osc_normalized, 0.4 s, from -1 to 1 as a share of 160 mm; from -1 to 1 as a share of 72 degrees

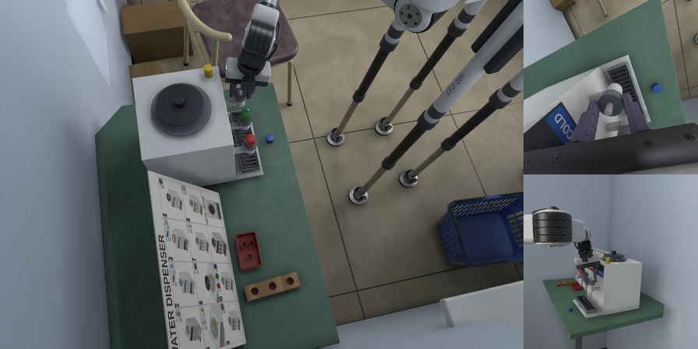R 697 -11 177, 19 -3 -98, -95 25 -19, 37. Base. Camera 861 561 1121, -15 -32 -94, -95 30 5

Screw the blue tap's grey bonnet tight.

[0.000, 0.000, 0.000, 0.133, -0.018, -0.654, 0.51, 0.000, 0.000, 0.000]
